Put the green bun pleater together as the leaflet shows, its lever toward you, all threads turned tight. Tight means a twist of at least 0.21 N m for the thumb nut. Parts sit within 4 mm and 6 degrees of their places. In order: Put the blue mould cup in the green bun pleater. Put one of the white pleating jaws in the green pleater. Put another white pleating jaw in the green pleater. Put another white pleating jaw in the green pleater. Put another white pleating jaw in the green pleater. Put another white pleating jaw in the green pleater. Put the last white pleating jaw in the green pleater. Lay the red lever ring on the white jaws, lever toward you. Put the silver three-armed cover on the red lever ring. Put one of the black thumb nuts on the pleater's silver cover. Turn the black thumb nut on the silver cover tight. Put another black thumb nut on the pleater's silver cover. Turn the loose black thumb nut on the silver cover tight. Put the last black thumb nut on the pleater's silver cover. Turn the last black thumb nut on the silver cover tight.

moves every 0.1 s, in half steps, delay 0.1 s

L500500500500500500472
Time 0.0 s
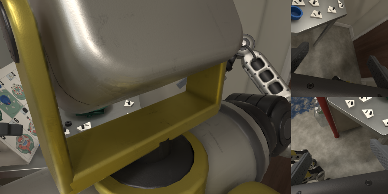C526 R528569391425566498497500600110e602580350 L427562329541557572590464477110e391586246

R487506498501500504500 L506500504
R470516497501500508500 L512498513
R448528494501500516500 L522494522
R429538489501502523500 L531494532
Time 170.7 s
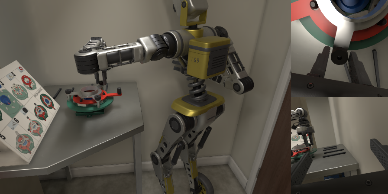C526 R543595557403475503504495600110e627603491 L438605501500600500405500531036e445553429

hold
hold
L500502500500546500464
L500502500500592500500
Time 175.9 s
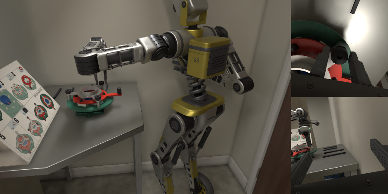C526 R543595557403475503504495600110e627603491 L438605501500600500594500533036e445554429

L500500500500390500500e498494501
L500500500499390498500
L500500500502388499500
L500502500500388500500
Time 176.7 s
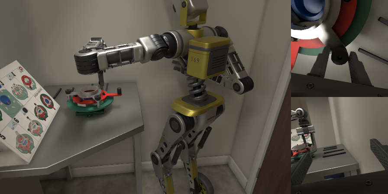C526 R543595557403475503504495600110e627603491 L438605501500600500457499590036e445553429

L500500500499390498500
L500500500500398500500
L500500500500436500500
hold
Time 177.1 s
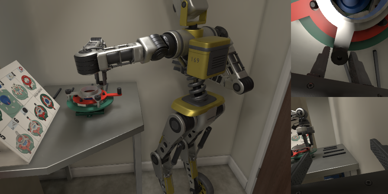C526 R543595557403475503504495600110e627603491 L438605501500600500405500531036e445553429

hold
L500500500500500500500
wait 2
L500500500500548500464
L500500500500594500500
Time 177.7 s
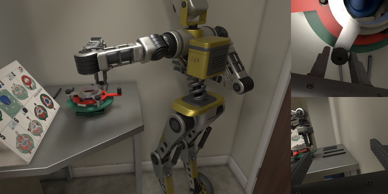C526 R543595557403475503504495600110e627603491 L438605501500600500402500521036e445553429

L500500500500608500500
L500500500500610500500
L500500500500610500500
L502500499500610500500
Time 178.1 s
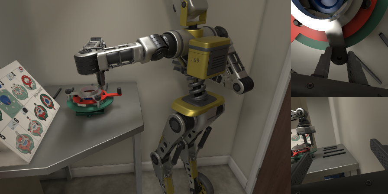C526 R543595557403475503504495600110e627603491 L438605501500600500444500583028e445553430

L502500499501610502500
L502500499501610502500
L502500499500610500500
L502500499500612500500
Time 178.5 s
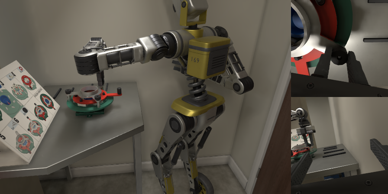C526 R543595557403475503504495600110e627603491 L438605502500600500523500597028e445553430

L502500499500612500500
L502500499500610500500
L502500499500610500500
L502500499500610500500
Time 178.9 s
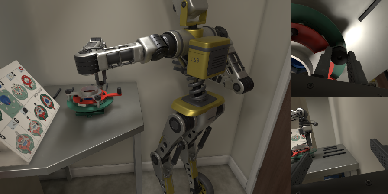C526 R543595557403475503504495600110e627603491 L438605502500600500588500548028e445554430

L501500497500610500500
L499500498501610502500
L499500498501610502500
L499500498501610502500
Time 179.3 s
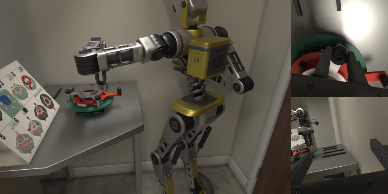C526 R543595557403475503504495600110e627603491 L438605502500600500594500467028e445554430

L500500500501610502500
L500500500501610502500
L500500500501612502500
L500500500501612502500
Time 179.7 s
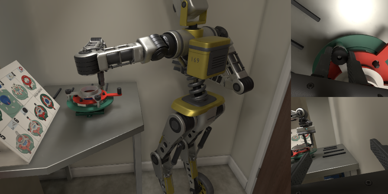C526 R543595557403475503504495600110e627603491 L438605502500600500539500408028e445554430

L500500500500610500500
L500500500500610500500
L500500500500610500500
L500500500500610500500
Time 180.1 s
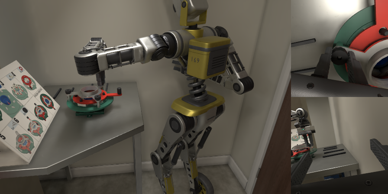C526 R543595557403475503504495600110e627603491 L438605501500600500448500414028e445554430

L500500500500610500500
L500500500500602500500
L500500500500564500500
L500500500500524500500
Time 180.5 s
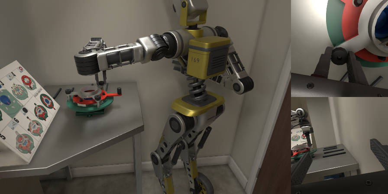C526 R543595557403475503504495600110e627603491 L438605501500600500405500468028e445554430

hold
hold
L500500500500452500510
L500500500500406500508
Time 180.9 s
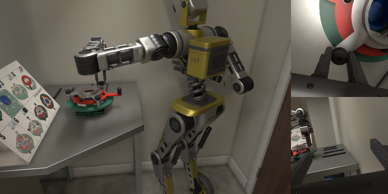C526 R543595557403475503504495600110e627603491 L438605501500600500402500479028e445554430

L500500500500392500500
L500500500500390500500
L500500500500390500500
L500500500502390499500
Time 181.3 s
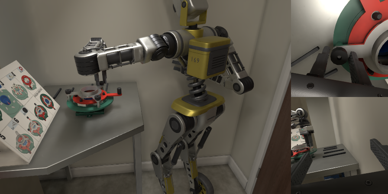C526 R543595557403475503504495600110e627603491 L438605501500600500444500417036e445554430

L500500500502390499500
L500500500500390500500
L501500502499390498500
L501500502499390498500e497494499
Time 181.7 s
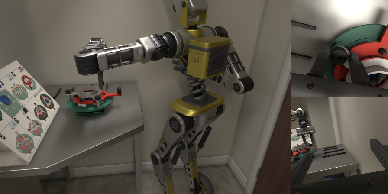C526 R543595557403475503504495600110e627603491 L438605501500600500524500403036e445554429

L500500500500390500500
L500500500500390500500
L500500500500390500500
L500500500500388500500
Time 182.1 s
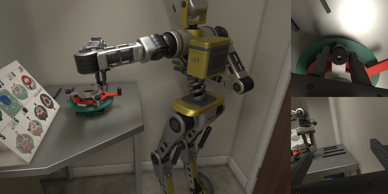C526 R543595557403475503504495600110e627603491 L438605501500600500592500462036e445553430

L500500500500390500500
L500500500500390500500
L500500500500390500500
L500500500500390500500
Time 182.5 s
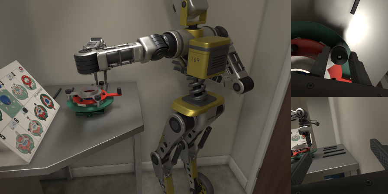C526 R543595557403475503504495600110e627603491 L438605502500600500594500533036e445553430

L500500500499390498500
L500500500499390498500
L500500500500390500500
L500500500500390500500
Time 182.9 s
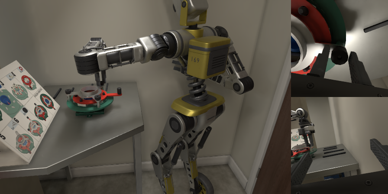C526 R543595557403475503504495600110e627603491 L438605501501600500539500592036e445553430

L500500500500390500500
L500500500500390500500
L500500500500390500500
L500500500500390500500
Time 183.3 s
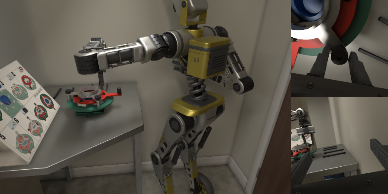C526 R543595557403475503504495600110e627603491 L438605501500600500458500591036e445553429

L500500500500390500500
L500500500499396498500
L500500500499436498500
L500500500500478500500
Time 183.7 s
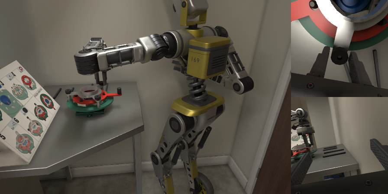C526 R543595557403475503504495600110e627603491 L438605501500600500403500525036e445553430

hold
hold
L500500500500546500464
L500500500500590500500
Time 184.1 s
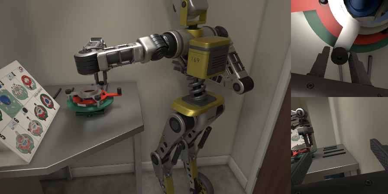C526 R543595557403475503504495600110e627603491 L438605501500600500402500521036e445553430

L500500500500606500500
L500500500500608500500
L500500500500608500500
L500500500500608500500
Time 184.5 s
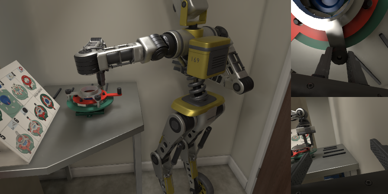C526 R543595557403475503504495600110e627603491 L438605501500600500442500582027e445553430

L500500500501608502500
L500500500501606502500
L500500500501606502500
L500500500501608502500
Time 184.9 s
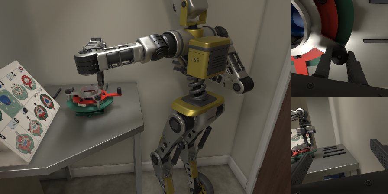C526 R543595557403475503504495600110e627603491 L438605501500600500520500598027e445554430

L500500500501608502500
L500500500501608502500
L500500500503608501500
L500500500503608501500
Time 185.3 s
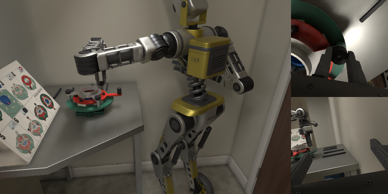C526 R543595557403475503504495600110e627603491 L438605501500600500585500553027e445554430

L500500500501608502500
L500500500501606502500
L500500500501606502500
L500500500501608502500
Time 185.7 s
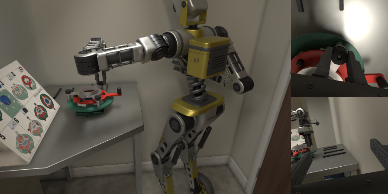C526 R543595557403475503504495600110e627603491 L438605501500600500597500475027e445554430

L500500500503608501500
L500500500503608501500
L500500500503608501500
L500500500503608501500
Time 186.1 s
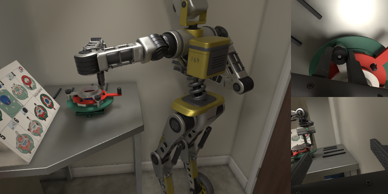C526 R543595557403475503504495600110e627603491 L438605501500600500548500412027e445554430

L500500500502608499500
L500500500502606499500
L500500500502606499500
L500500500502600499500
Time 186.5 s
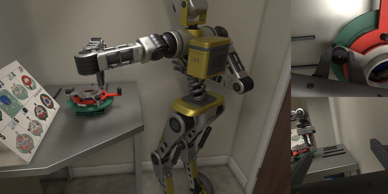C526 R543595557403475503504495600110e627603491 L438605501500600500469500405027e445554430

L500500500502564499500
hold
hold
hold
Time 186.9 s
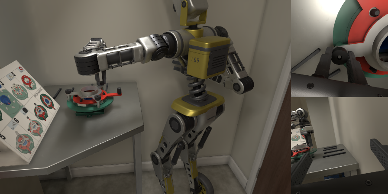C526 R543595557403475503504495600110e627603491 L438606501500600500429500429027e445554430

L500500500502530499500
L500500500502556499500
L500500500500542500500
hold
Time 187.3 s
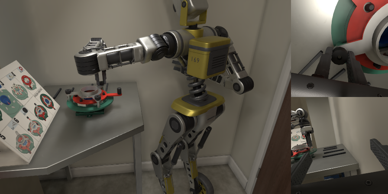C526 R543595557403475503504495600110e627603491 L438606501500600500417500444027e445554430

L500500500500506500500
hold
L500500500500504500517
hold
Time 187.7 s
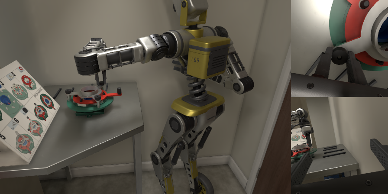C526 R543595557403475503504495600110e627603491 L438606501500600500414500449027e445554430

hold
hold
L502498499
L504482494
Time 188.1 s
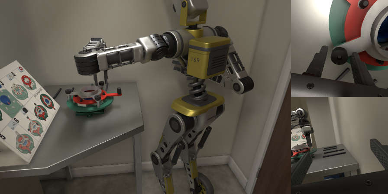C526 R543595557403475503504495600110e627603491 L438605501500600500413500450044e445554430

L508462491502498499500
L508454499506490500500
L507454510509480503500
L507460521514474504500
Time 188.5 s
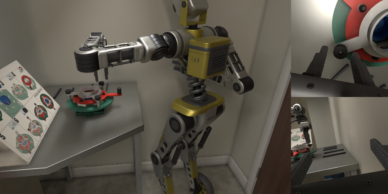C526 R543595557403475503504495600110e627603491 L440598501500600503416502446044e446550428

L509462529516472505500
L510466532514472506500
L509468535514472506500e488516521
L510468537515470508500e487518525
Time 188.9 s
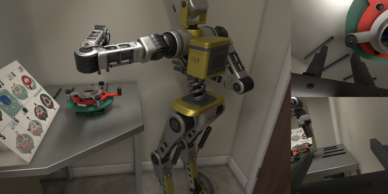C526 R543595557403475503504495600110e627603491 L442589507494599514429505430044e445551429

L509468535513470508500e484522535
L510470537513472508500
L510470537513472508500
L509472535512472511500
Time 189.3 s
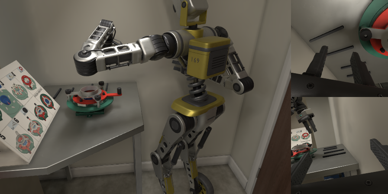C526 R543595557403475503504495600110e627603491 L444582515483596521446509416044e442556436

L508474531510472512500
L506480525509478508500e488502542
L506486519506486504500e491494526
L503492510503492503500
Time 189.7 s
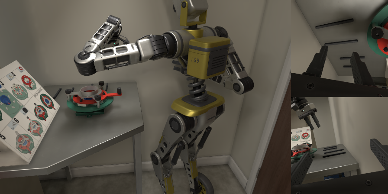C526 R543595557403475503504495600110e627603491 L445577522472593524462512408044e438559449

hold
hold
hold
hold
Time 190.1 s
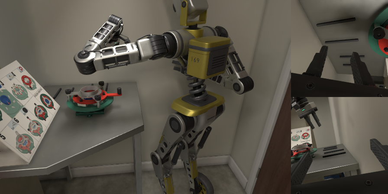C526 R543595557403475503504495600110e627603491 L446577522471592524463513408044e438559449

hold
hold
hold
hold
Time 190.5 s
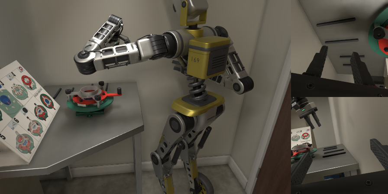C526 R543595557403475503504495600110e627603491 L445577522471593524463513408044e438559449

hold
hold
hold
hold
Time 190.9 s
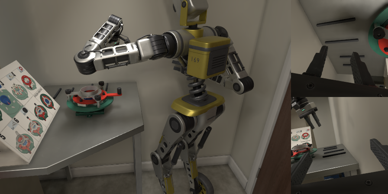C526 R543595557403475503504495600110e627603491 L445577522471593524463513408044e438559449

done
